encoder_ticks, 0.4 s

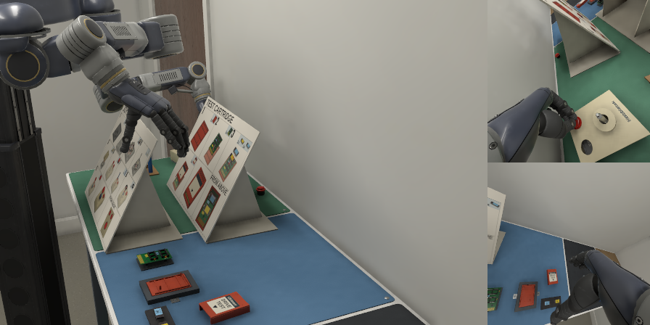R joints -28 96 77 124 -65 -101 -92, 392 -330 322, 0 0 -100, 100 0 0, 96, tips 15 -12 123, 21 106 124, 4 106 125, -13 107 122, -28 104 102. L joints 104 45 -70 75 74 -92 -84, 303 500 69, -8 4 -100, -68 73 8, 0, tips 15 -41 124, 23 -50 125, 6 -50 125, -10 -40 66, -21 -39 59. Torso joints 649. Base. Camera 738 -1358 666, -16 93 -34, 99 15 -4
1733,3140,2921,3457,1308,904,1007,96,15,-12,123,21,106,124,4,106,125,-13,107,122,-28,104,102,3233,2564,1255,2906,2894,999,1095,0,15,-41,124,23,-50,125,6,-50,125,-10,-40,66,-21,-39,59,649,0,0,2048

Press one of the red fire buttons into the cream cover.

1729,3139,2921,3457,1308,906,1010,96,15,-12,123,21,106,124,4,106,125,-13,107,122,-28,104,102,3231,2561,1239,2883,2896,1021,1077,0,16,-49,122,22,-47,124,6,-47,124,-10,-40,61,-20,-39,55,650,0,0,2048
